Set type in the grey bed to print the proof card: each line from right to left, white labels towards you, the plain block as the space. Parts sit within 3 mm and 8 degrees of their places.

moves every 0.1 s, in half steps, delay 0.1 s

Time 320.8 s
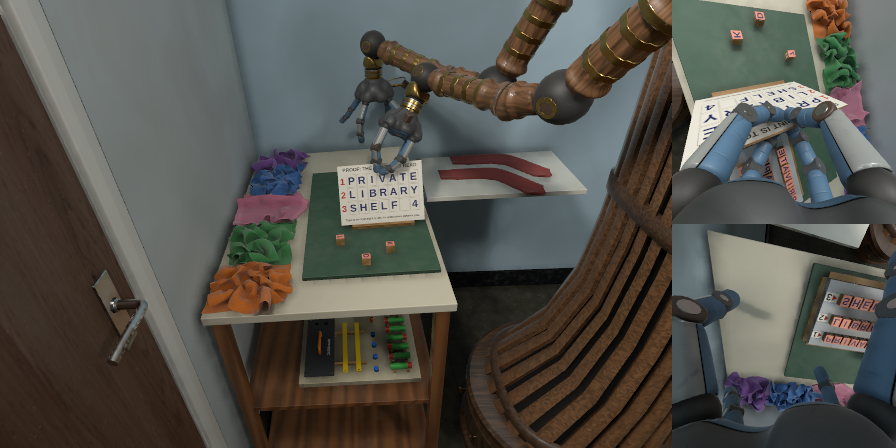C534 R519641604500600500443500418160t500410679i646500658m500590679r360500663e600592541 L517638519451576458439435454004t500512675i511500675m500488676r489499676e607575459

Lt495479485
Lt495479485
Lt495479485
Lt495479485
R500496496 Lt495479485
Lt495479485
Lt495479485
Lt495479485
Lt495479485
Lt497483488i470485475m514533472r529511477
Lt499493496i488493492m507513491r511504493
Lt500501500i501500500m500499500r499500500
Lt500501500
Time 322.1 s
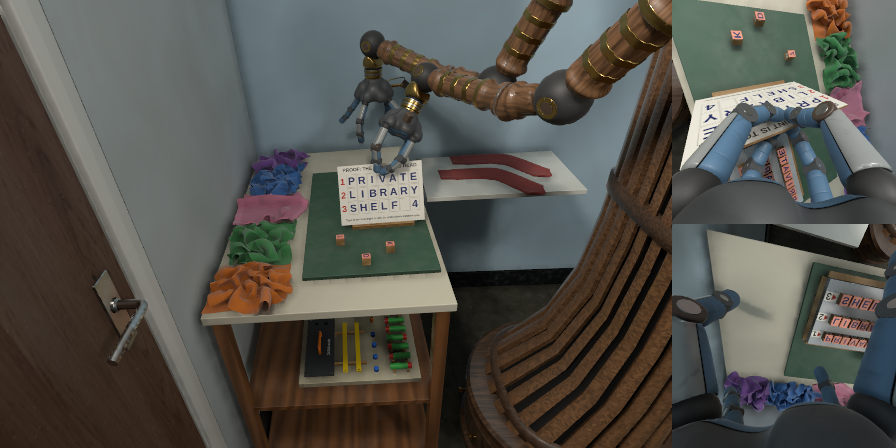C534 R519641604500600500443500418160t500410679i646500658m500590679r360500663e600592541 L517638519451576458439435454005t500512676i511500676m500488676r489499676e607575459

Lt500502500i502500500m501499500r499501500
Lt500502499m501499499r499501499
Lt500505500i506499500m501495500r494501500
Lt500515502i516499502m501486501r485502501
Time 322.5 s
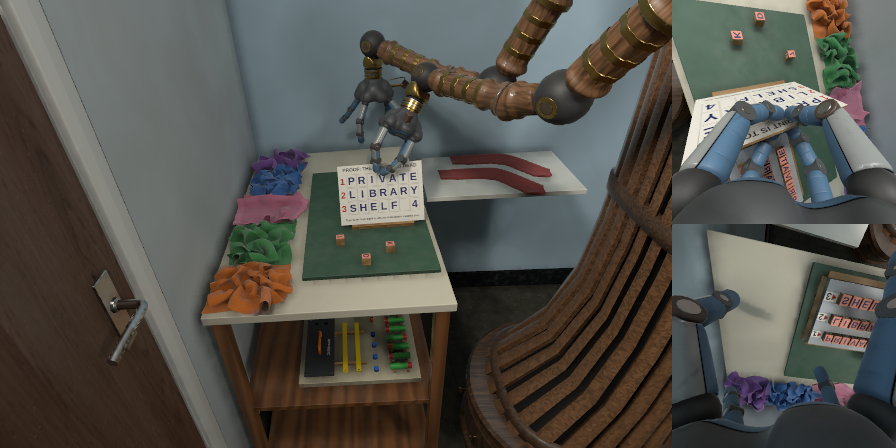C534 R519641604500600500443500418160t500410679i646500658m500590679r360500663e600592541 L517638519451576458439435454011t500515676i514501676m499485676r486498676e607575460

Lt500520503i522499503m502477502r475502502
Lt500521502i523500502m501476502r477501502
Lt500519501i520500502m500479502r480500502
Lt500518500i519500501m500482501r483500501
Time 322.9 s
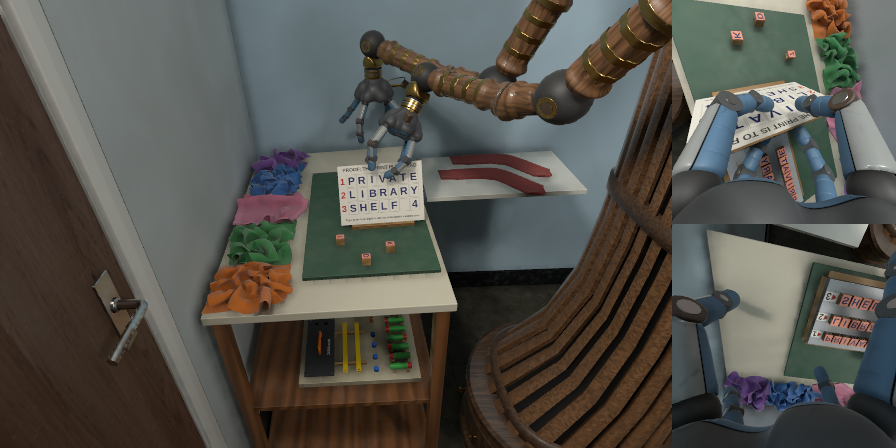C534 R519641604500600500443500418160t500410679i646500658m500590679r360500663e600592541 L517638519451576458439435454056t500538678i536500678m500462678r462500678e607575459

Lt500518500i519500500m500483500r482500500
Lt500518500i519500500m500482500r482500500
Lt500518500i519500500m500482500r481500500
Lt500518500i519500500m500481500r481500500
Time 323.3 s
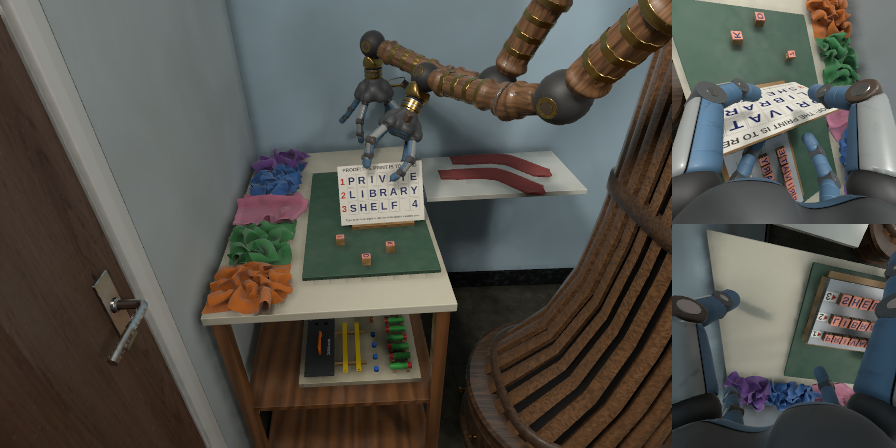C534 R519641604500600500443500418160t500410679i646500658m500590679r360500663e600592541 L517638519451576458439435454100t500561679i559500679m500441679r441500679e607575460

Lt500517500i519500500m500481500r481500500
Lt500517500i519500500m500481500r481500500
Lt500515500i517500500m500483500r483500500
Lr489500500
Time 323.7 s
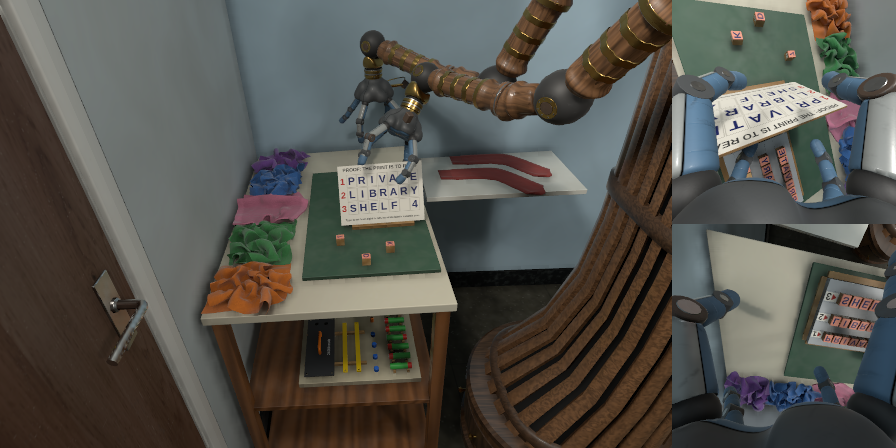C534 R519641604500600500443500418160t500410679i646500658m500590679r360500663e600592541 L517638519451576458439435454145t500583679i582500679m500418679r418500679e607575460

Lm500495500
hold
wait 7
L503492501
L503482507
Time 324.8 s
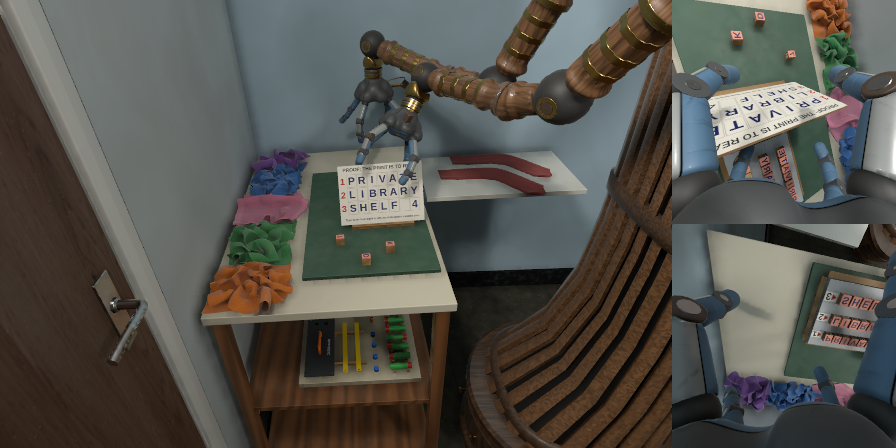C534 R519641604500600500443500418160t500410679i646500658m500590679r360500663e600592541 L517638519451576458439435454160t500590679i590500679m500411679r410500679e607575460

L502466514
L500454520
L502450523
L503450521
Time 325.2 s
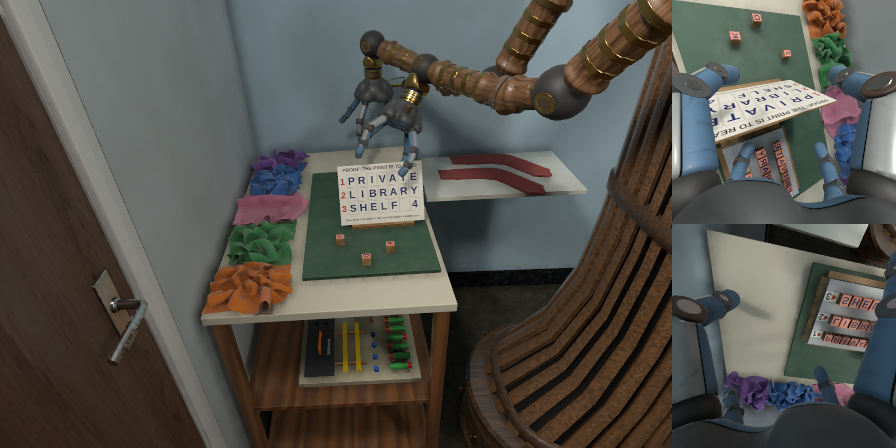C534 R519641604500600500443500418160t500410679i646500658m500590679r360500663e600592541 L517632522451576458439435454160t500590679i590500679m500411679r410500679e606573462

L511454504
R503496497 L521460484
L533464465
L539464451e532534468
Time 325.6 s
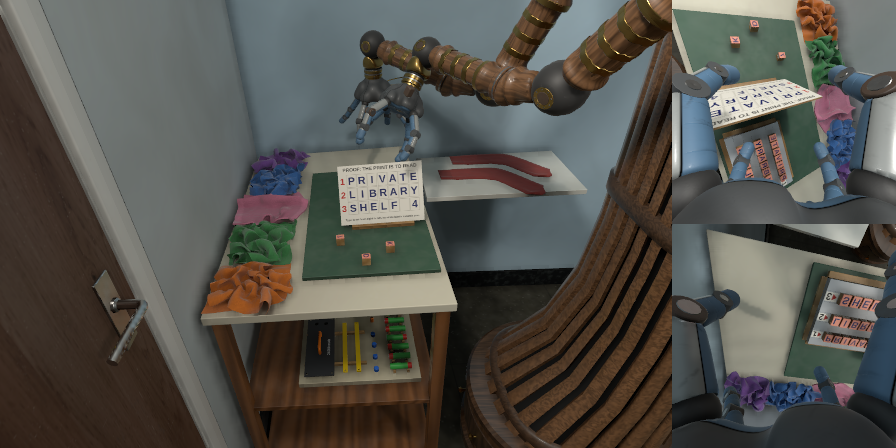C534 R519641604500600500443500418160t500410679i646500658m500590679r360500663e600592541 L519622524451576459439436454160t500590679i590500679m500411679r410500679e608572463

L544464443
L545464440
L542466443
L539470450
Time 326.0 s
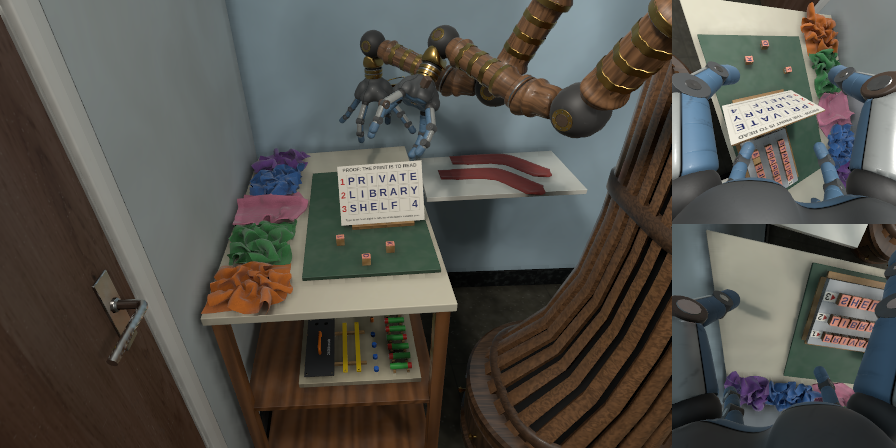C534 R519641604500600500443500418160t500410679i646500658m500590679r360500663e600592541 L528614513450577459439436454160t500590679i590500679m500411679r410500679e615582453

L529478463
L521484473
L512490483
hold
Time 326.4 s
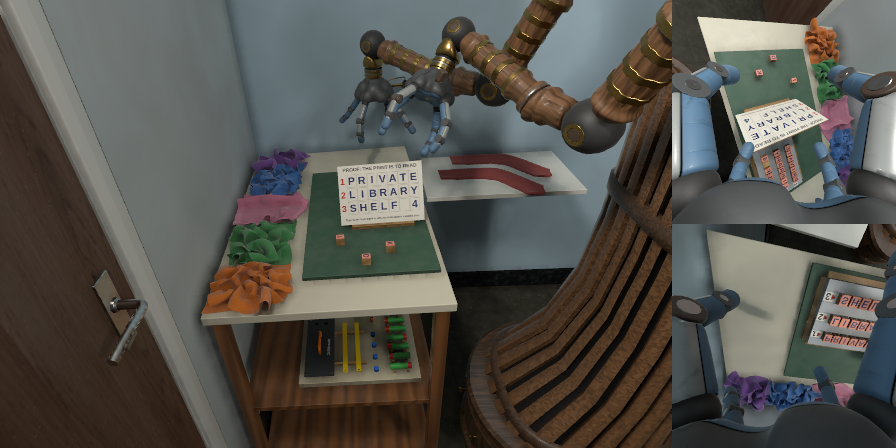C534 R519641604500600500443500418160t500410679i646500658m500590679r360500663e600592541 L534609505450577459439436454160t500590679i590500679m500411679r410500679e618586446

hold
hold
hold
hold
